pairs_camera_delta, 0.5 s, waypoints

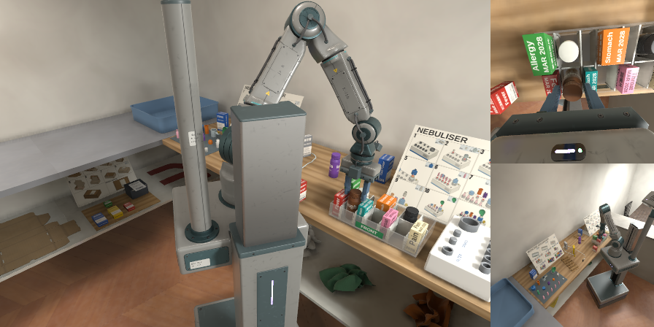R 366 100 963, 3 89 46, 70 31 -64, 47. Base. Camera 1450, -2 -89 -46

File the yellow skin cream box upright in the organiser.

position x=+0 y=-13 z=-6 rotation rx=+0.0 ry=+0.0 rz=+0.1 | base forward=+0 left=+0 turn_left=+0.0
